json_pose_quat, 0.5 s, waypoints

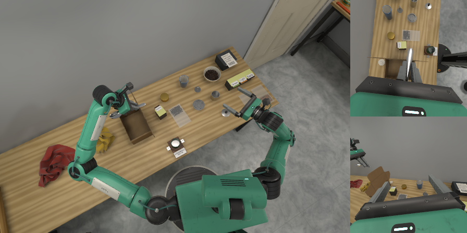R 487 -207 407, 81 56 -17, 57 -82 3, 110. L 564 276 368, 8 -43 -90, -98 -19 0, 13. Base. Camera 154 157 1221, 34 -7 -94, -22 -98 0
{"right": {"position": [0.487, -0.207, 0.407], "rotation": [0.182, -0.725, -0.241, -0.619], "gripper": 0.110}, "left": {"position": [0.564, 0.276, 0.368], "rotation": [0.143, 0.753, -0.619, 0.171], "gripper": 0.013}, "base": [0.000, 0.000, 0.000]}

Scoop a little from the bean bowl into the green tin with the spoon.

{"right": {"position": [0.488, -0.207, 0.407], "rotation": [0.184, -0.724, -0.240, -0.620]}, "left": {"rotation": [0.143, 0.752, -0.620, 0.175], "gripper": 0.000}, "base": [0.028, -0.147, 0.000]}
